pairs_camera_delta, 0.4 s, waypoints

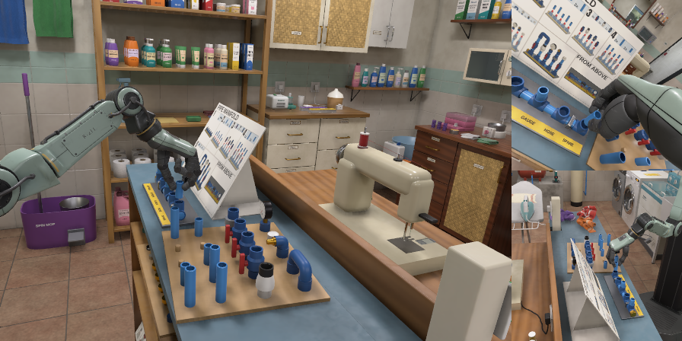R -209 35 1070, -2 94 35, 92 -12 38, 10, tips 20 41 148, 31 70 150, 7 70 150, -14 51 67. Camera 500, 6 -95 -32

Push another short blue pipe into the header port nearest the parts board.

position x=-2 y=+15 z=+3 rotation rx=+0.4 ry=+0.1 rz=-0.3 grip=-10 thumb thumb_x=+2 thumb_y=+19 thumb_z=-6 index index_x=-2 index_y=-9 index_z=-3 middle middle_x=+0 middle_y=-9 middle_z=-4 ring ring_x=+0 ring_y=+0 ring_z=+0
